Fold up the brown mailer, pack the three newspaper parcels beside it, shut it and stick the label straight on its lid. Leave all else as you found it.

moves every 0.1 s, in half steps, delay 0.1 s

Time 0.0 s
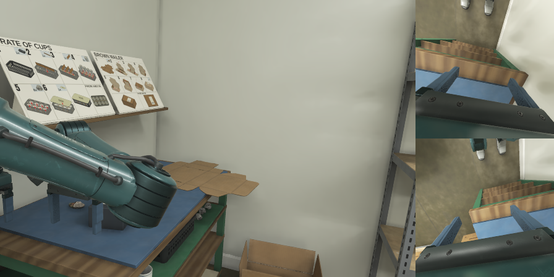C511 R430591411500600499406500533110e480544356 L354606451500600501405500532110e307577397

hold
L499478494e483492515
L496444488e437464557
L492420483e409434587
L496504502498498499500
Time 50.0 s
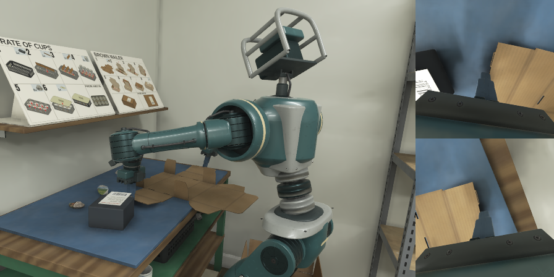C511 R507622655479597515550498586000e585574613 L434621529499600498549502587000e447550457

R481464467 L517462532
R477470462 L521466537
R475476458 L524470541
R473480457 L524476544
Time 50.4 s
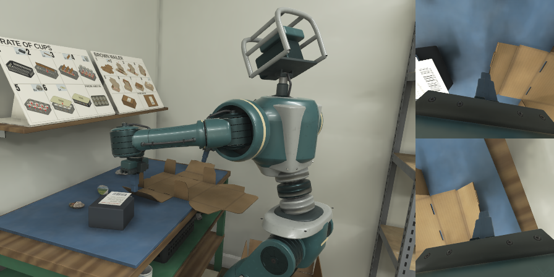C511 R504613650478596515551498586000e584572614 L436612533499600498549502587000e447547460

R474486455 L526482545
R475484458 L524482541e500488533
R476466456 L525466542
R475454453 L526454545
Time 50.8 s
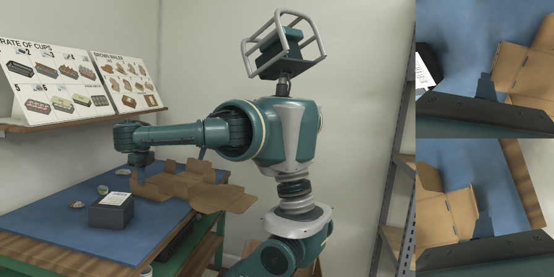C511 R498608641478597514550499587000e581571614 L442606543500600500550500587000e447544468

R473454452e471496493 L527454548
R470458450 L527458550
R468466446 L531466553
R467476444 L533476556
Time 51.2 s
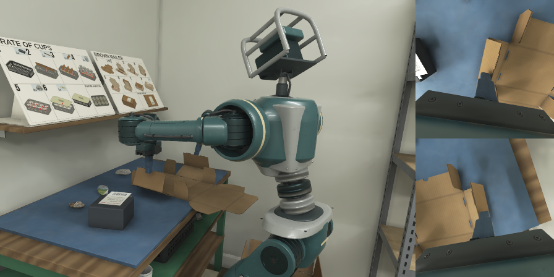C511 R493600632478597513550500587000e576571613 L447599552500600500549500587000e447542475

R465490440 L535490560
R465502440 L534502562
R465508440 L534508562
R467508444 L531508555
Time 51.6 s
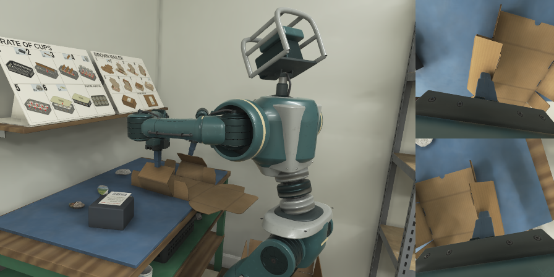C511 R485598618478597513550499587000e567571609 L455597566500600500550500587000e452541491

R480506464 L521506534
R492502486
hold
L500500500
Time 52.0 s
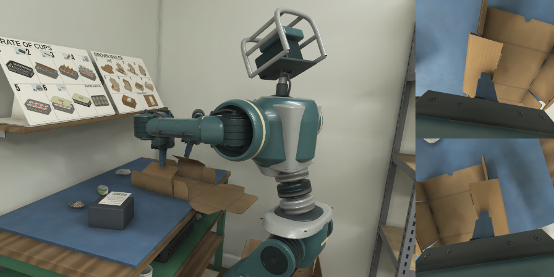C511 R482598613478597513550500587000e565571607 L458597570500600500550500587000e454541496

hold
hold
R501502503
hold
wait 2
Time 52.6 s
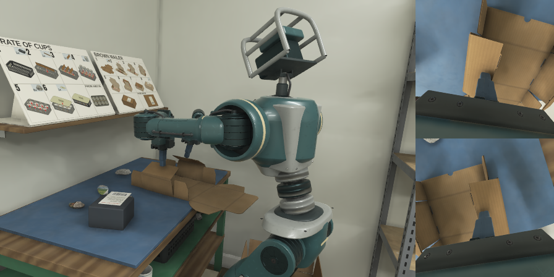C511 R482599613478597513550500587000e565571607 L458597571500600500550500587000e454541496

R519498533 L481498467
R538496567 L462494433
R547494582e544496523 L451494417
R546498581 L452496420
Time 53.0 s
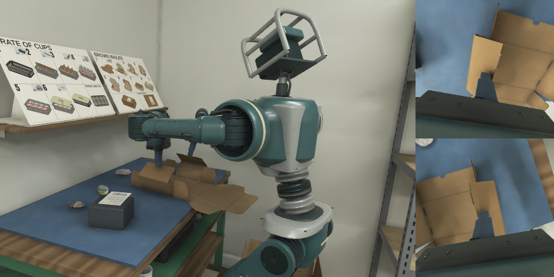C511 R489598624478597513550500587000e571570611 L452596560500600500550500587000e450541484

R546500581 L453500418
R545498578 L456498420
R542486576 L457488423
R535472565500500500508 L463472436500498500510
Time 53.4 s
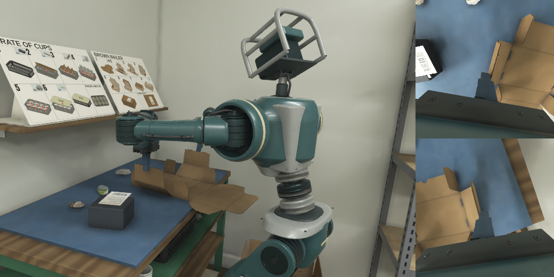C511 R497597639478597513550500587000e577569614 L443596545500600500550500587000e447541471

R515452529 L477452473500492500508
R492446486499500497521 L490446512500480500518
R474466460497500493500 L493464538502464501500
R465494447495500492521 L489492547502450501521
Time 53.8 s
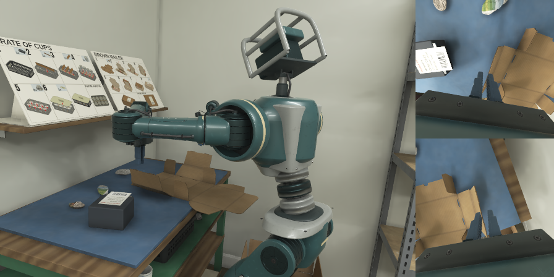C511 R499588642479597512550500587019e578563617 L439586541500600501540499591015e446537465

R461508442495500492500 L487506554502444501500
R461512442495500492521e458490488 L487510554503442502517
R461510442495500492500 L486510552503442502500
R461512442495500492521 L486512552503442502517
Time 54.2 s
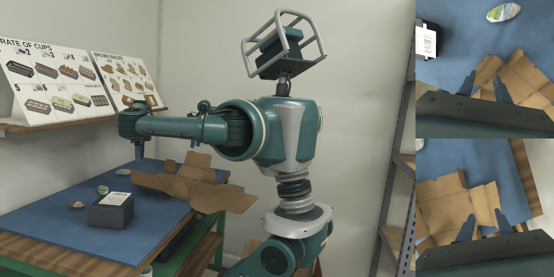C511 R490589629485599509550500587051e567561613 L436587554498600503495497600044e448537478

R461528442495500490500 L486522552503444502500
R462542445495500490521 L487532551503444502517
R463548443495500492500 L486538552503442502500
R463548443494500494521 L487538551503442502517
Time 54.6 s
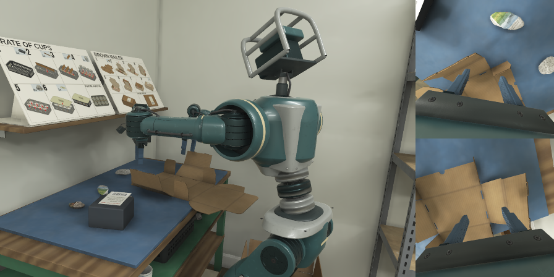C511 R483596618492600505550500587078e560562609 L433592563496600503459495591070e450539486

R463548443495500492500 L487538551505444503500
R461550442495500492521 L486538552506444502517
R460550444495500492500 L484540551504444500500
R464546449495500492500 L486536548503446502500
